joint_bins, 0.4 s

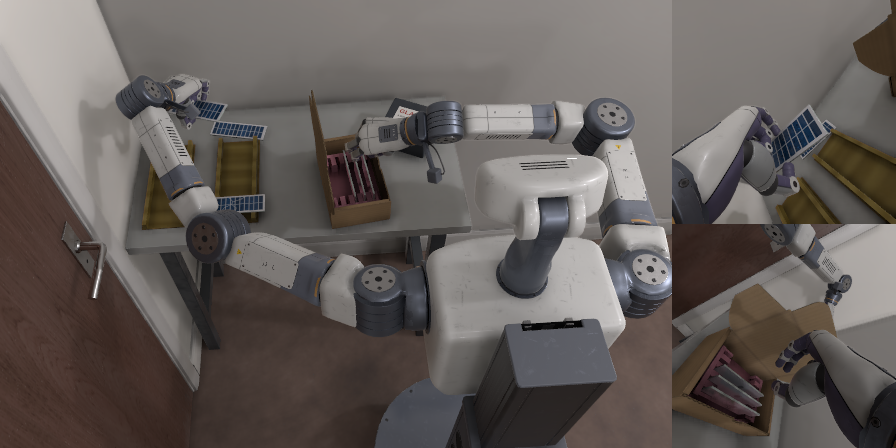R joints 93 8 -83 100 68 -44 -2, 479 216 975, 44 27 -86, -12 96 24, 19, tips 15 30 124, 23 64 125, 6 64 125, -10 39 64, -21 39 58. L joints 75 61 -33 47 88 -82 -47, 625 590 992, 19 -7 -98, -88 43 -20, 27, tips 16 -18 107, 16 -77 107, 6 -45 63, -10 -43 56, -22 -42 51. Torso joints 566. Base. Camera -432 289 2049, 56 0 -83, -5 -100 -4

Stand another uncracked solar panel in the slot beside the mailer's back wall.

123 152 160 166 84 131 191 52 128 128 128 128 128 128 128 128 128 128 128 129 128 128 129 138 119 142 140 156 95 129 33 128 128 128 128 128 128 128 128 128 128 128 128 128 128 128 128 128 128 128
